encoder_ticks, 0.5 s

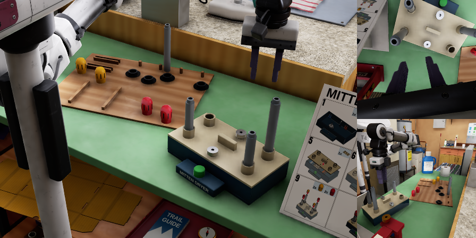R joints -2 108 80 95 71 98 69, 571 -382 248, -1 0 -100, -24 97 0, 35. Torso joints 611. Base. Camera -363 -627 768, 75 36 -56, 45 -90 2
2030,3276,2954,3133,2852,3164,2835,35,611,0,0,2048

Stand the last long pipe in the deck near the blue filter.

1859,3236,2927,3161,2883,3189,2977,35,612,0,0,2048
